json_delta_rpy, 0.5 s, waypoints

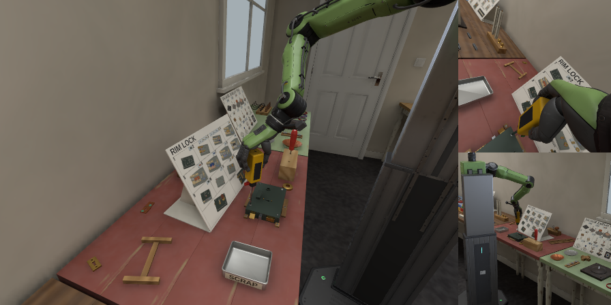R 256 -468 198, -2 2 -100, 71 -70 -3, 36, tips 6 20 123, 22 68 125, 5 74 125, -13 64 121. Base. Camera 789 -185 550, -72 -52 -45, -60 80 3

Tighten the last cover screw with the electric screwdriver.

{"arm": {"position": {"x": 1.8, "y": -0.1, "z": 0.4}, "rotation": {"roll": -0.3, "pitch": 1.0, "yaw": 5.8}, "grip": 0.22, "thumb": {"thumb_x": 22.7, "thumb_y": 36.6, "thumb_z": -12.6}, "index": {"index_x": -1.8, "index_y": -14.4, "index_z": -4.3}, "middle": {"middle_x": -2.1, "middle_y": -14.1, "middle_z": -4.0}, "ring": {"ring_x": 0.4, "ring_y": -1.0, "ring_z": -0.4}}, "base": {"forward": 0.3, "left": 0.0, "turn_left": 0.0}}
